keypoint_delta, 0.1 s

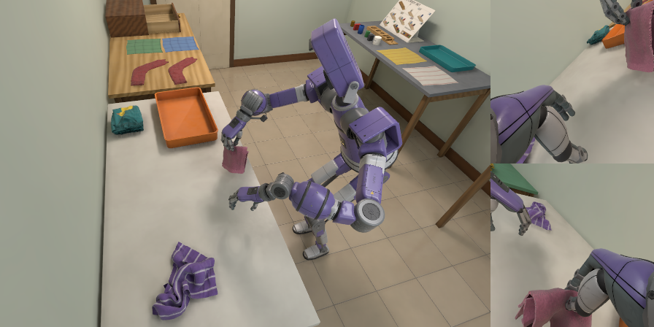R -14 863 945, -4 100 -2, -78 -4 -63, 3, tips 9 31 124, 21 48 125, 9 50 126, -13 49 123. L 42 942 697, -15 99 4, 96 15 -22, 59, tips 15 -10 125, 21 -84 126, 4 -83 126, -13 -85 122. Base. Camera 1034, 4 71 70, 100 -5 0

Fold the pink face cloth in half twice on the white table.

R503501508493499495497499504t509537484i497480490m496488493r501498499 L497501499503501504491497490t500500500i500499500m500500500r500501500 B500500500
